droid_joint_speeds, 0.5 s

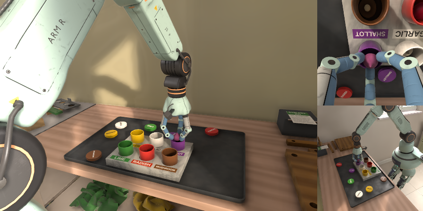R joints 12 28 104 3 40 -75, 466 -106 919, 1 0 -100, 50 87 0, 23, tips 0 -19 146, 18 10 146, -16 9 146. Torso joints 278. Base. Camera -128 -295 1267, 86 37 -35, 38 -92 -5

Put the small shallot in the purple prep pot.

[0.00, 0.00, 0.00, 0.00, 0.00, 0.00, 0.56, 0.000, -0.057, 0.004, 0.050, 0.029, 0.005, -0.054, 0.031, 0.005, 0.000, 0.000, 0.000, 0.000]
